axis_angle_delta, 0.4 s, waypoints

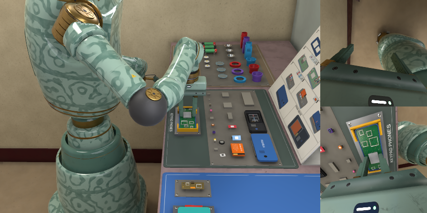R 389 -172 829, -1 -1 -100, -100 2 1, 30. L 169 309 570, -1 -1 -100, 1 -100 1, 110. Base. Camera 366 -1147 1433, -6 86 -51, 100 5 -4

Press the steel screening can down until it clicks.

right position: -0.1 0.1 0.4; rotation: 0.22 0.08 0.97 0.7
left position: 0.0 0.0 0.0; rotation: 0.41 -0.41 -0.82 0.9
base: 0.0 0.0 0.0
